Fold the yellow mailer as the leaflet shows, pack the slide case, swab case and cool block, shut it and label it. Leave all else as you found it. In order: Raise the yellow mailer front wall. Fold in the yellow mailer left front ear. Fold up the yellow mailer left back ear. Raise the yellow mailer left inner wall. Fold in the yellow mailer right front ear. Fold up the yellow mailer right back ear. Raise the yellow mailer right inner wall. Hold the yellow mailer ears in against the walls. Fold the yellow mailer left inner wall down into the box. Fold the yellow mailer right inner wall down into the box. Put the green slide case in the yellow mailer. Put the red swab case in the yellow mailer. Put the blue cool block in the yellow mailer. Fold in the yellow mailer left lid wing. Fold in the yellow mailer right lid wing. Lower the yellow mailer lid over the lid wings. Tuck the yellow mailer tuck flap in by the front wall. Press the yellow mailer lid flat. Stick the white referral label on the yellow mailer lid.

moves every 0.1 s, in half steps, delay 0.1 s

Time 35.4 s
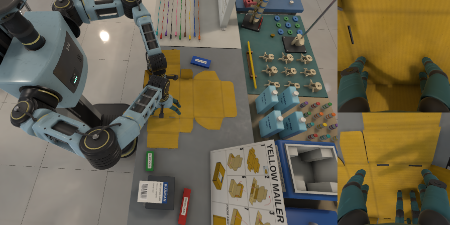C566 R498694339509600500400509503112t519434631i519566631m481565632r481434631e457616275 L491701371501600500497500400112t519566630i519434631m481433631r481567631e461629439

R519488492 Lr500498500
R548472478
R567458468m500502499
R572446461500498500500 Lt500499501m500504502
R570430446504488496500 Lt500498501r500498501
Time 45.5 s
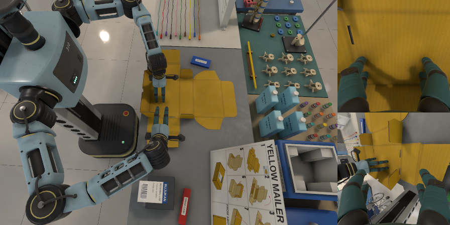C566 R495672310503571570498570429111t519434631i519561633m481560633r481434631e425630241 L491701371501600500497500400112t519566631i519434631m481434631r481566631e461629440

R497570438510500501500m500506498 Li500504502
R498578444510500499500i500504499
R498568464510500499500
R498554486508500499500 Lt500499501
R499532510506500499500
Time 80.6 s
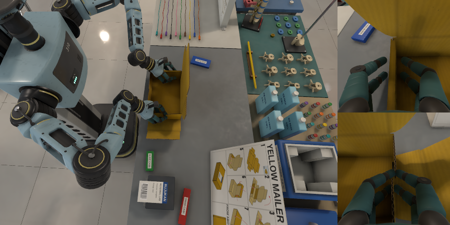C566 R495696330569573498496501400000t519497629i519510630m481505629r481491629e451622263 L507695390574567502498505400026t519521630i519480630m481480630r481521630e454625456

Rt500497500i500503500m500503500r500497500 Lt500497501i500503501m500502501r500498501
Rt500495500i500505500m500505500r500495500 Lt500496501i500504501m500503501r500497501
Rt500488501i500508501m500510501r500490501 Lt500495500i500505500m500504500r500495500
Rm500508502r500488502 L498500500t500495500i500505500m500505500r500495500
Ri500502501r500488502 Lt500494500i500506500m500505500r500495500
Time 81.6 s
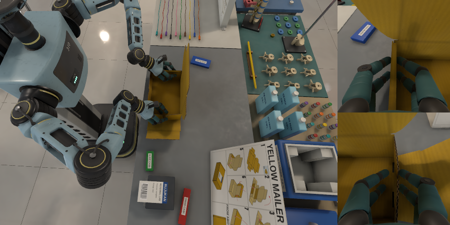C566 R495696330569572498497501400019t519483631i519518631m481517631r481474631e451622263 L507694390577564499498500400007t519512632i519488632m481488632r481511632e453625458

R505446495499500506500t500486500i500513500m500518500r500485499 Li500520490
R513392494498500514500m500516500r500484499 Lt500488495m500518491
R527354491499498530500m500509500r500496499e463416480
R533350492501496542500i500504500m500502500r500505500
R526388499502496536500r500508500
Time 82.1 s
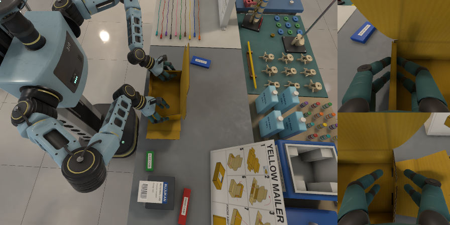C566 R497683329564577497497499400043t519470631i519529631m481532631r481460631e448614260 L507694390576564499498500400004t519510631i519490631m481490631r481510630e453625458

R512436503
hold
R500492500r500502500
R500496500500500502500
R498498500
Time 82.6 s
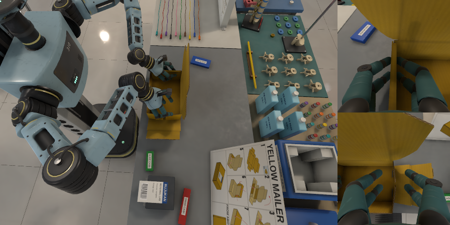C566 R501669329551586499498500400045t519469631i519531631m481531631r481468631e445607260 L507694390576564499498500400004t519510631i519490631m481490631r481510630e453625458

hold
R498500500
Re504516498
Re507538493
Re509558489
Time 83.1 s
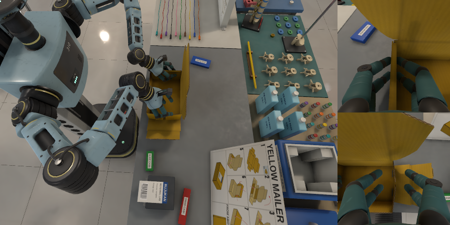C566 R501668329550587499499500400045t519469631i519531631m481531631r481468631e445607260 L507694390576564499498500400004t519510631i519490631m481490631r481510630e453625458

Re511572491
Re509576491
Re507580493
Re506568497
hold
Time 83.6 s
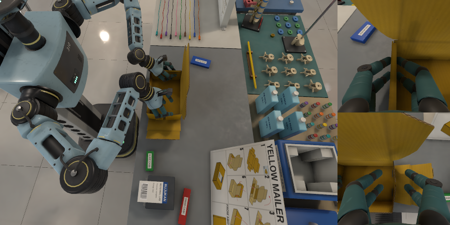C566 R501668329550587499499500400045t519469631i519531631m481531631r481469631e447621258 L507694390576564499498500400004t519510631i519490631m481490631r481510630e453625458

hold
hold
hold
R499500492502500498500
R500504450508502499500
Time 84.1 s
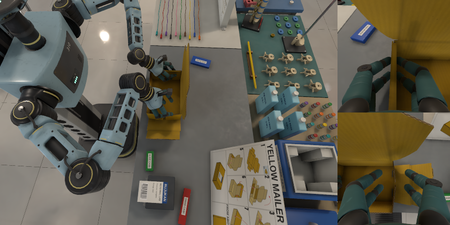C566 R501668329550587499499500400045t519469631i519531631m481531631r481469631e447626258 L507694390576564499498500400004t519510631i519490631m481490631r481510630e453625458

R503506403516502498500
R505510367522504499500
R505510350524504499500
R504510346526504499500
R503514351526504499500
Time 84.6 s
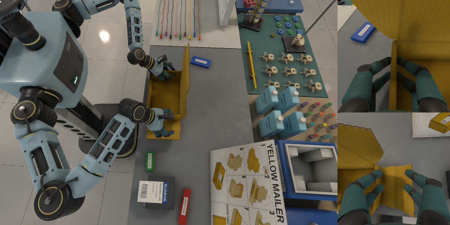C566 R502670307550586510497513401046t519469631i519531631m481531631r481469631e430628244 L507694390577564499498500400004t519510631i519490631m481490631r481510630e453625458

R503532371536504498500
R502554397550502496500
R500580432566502496500
R499594460570502494500
R502592484540504495500
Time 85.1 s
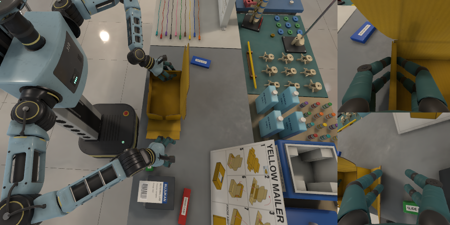C566 R503679286550580534496541409046t519469631i519531631m481531631r481469631e406628235 L507694390576564499498500400004t519510631i519490631m481490631r481510630e453625458

R502578504505504495500
R502550536498502498500
R501522564510500499500
R503504578522500497500
R501496582528500499500
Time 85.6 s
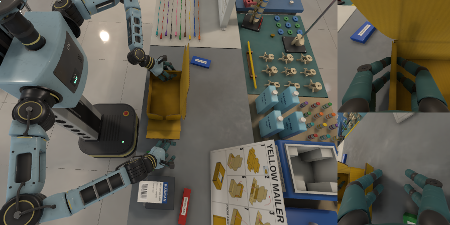C566 R504693290553571547496558418046t519469631i519531631m481531631r481469631e407631235 L507694390576564499498501400004t519510631i519490631m481490631r481510630e453625458

R500490572538500498500
R501482562546500497500 Li500519491m500519490
R500478550552500496500
R502474550554500496500
R505468564546500497500
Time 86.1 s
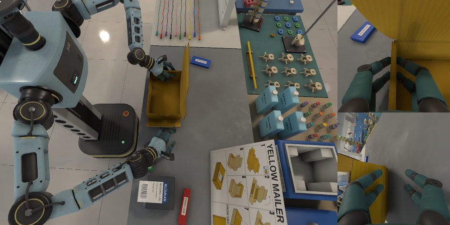C566 R504690304553553566497579439046t519469631i519531631m481531631r481469631e410634236 L507694390577564499498500400004t519510631i519490631m481490630r481510630e453625458

R506464586534502498500e531518510
R506470602e548508515
R504480606502500500500r500498501
R501490582488500499500r500497501
R500496554480500500500
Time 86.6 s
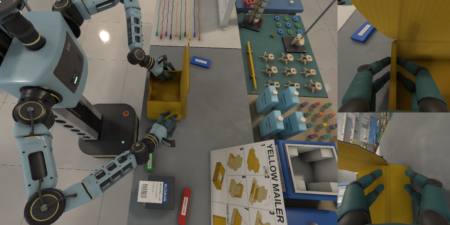C566 R505685321554540574497589454046t519469631i519531631m481531631r481470631e417637238 L507694390577564499499500400004t519510631i519490631m481490630r481510630e453625458

R497500530476498501500r500497501
R494502515472496503500
R496504504470498501500r500499500e530454517
R500504500468502502500
R506506501462506500500
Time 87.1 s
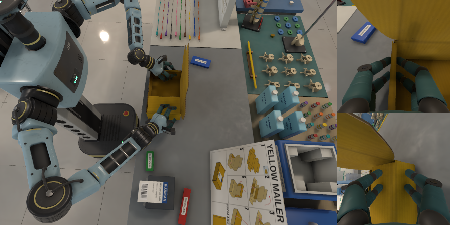C566 R504685329551553568498580440046t519469631i519531631m481532631r481467631e428620243 L507694390577564499498501400004t519510631i519490631m481489631r481509630e453625458

R511508507444506500500r500502500
R510512517430504500500
R507516521428504502500r500503500e579468559
R504520520436504501500r500503500e576466564
R502520514450502502500r500503500
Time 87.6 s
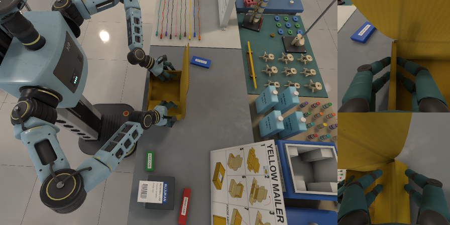C566 R506688331552576540496549413046t519469631i519531631m481531631r481467631e436620248 L507694390577564499498501400004t519510631i519490631m481489630r481509630e453625458

R499520508462502500500r500503500
Rr500503500
hold
R498502500496500500500
hold
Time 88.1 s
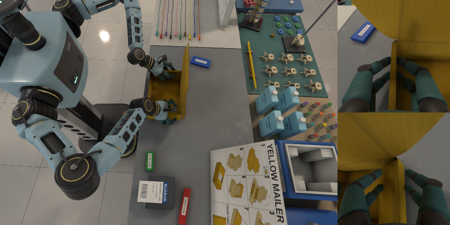C566 R506691332552582523495530405046t519469631i519531631m481531631r481469631e445617256 L507694390577564499498501400004t519510631i519490631m481489630r481509630e453625458

hold
R500506500496500500500t500502500i500498500m500498500
R500510498492500501500t500503499i500495499m500495499r500505499 Lr500484493
R498516498488500499500t500506499i500491498m500491498r500509498
R498516496488500499500t500505499i500491498m500491498r500510498
